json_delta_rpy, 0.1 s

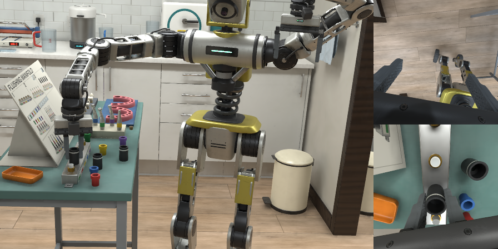R 563 -353 63, 0 0 -100, -51 86 0, 29. L 338 272 390, 0 0 -100, 0 -100 0, 110. Base. Camera 1832 334 626, -92 -24 -30, -27 96 5

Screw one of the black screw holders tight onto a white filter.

{"right": {"position": {"x": 0.2, "y": -0.6, "z": 0.0}, "rotation": {"roll": 0.1, "pitch": 0.1, "yaw": -0.1}, "grip": 0.40}}
